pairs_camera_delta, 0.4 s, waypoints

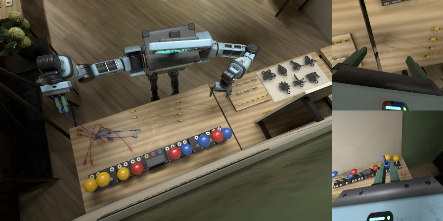R -465 -4 831, 18 96 22, -97 21 -12, 13. L 388 -110 1347, -5 53 85, -100 -7 -2, 110. Base. Camera 2208, 5 -35 -94

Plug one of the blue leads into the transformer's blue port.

R: position x=+4 y=-8 z=-59 rotation rx=-3.4 ry=-21.3 rz=+10.9 grip=-13 | L: position x=+0 y=+0 z=+0 | base forward=+0 left=+0 turn_left=+0.0
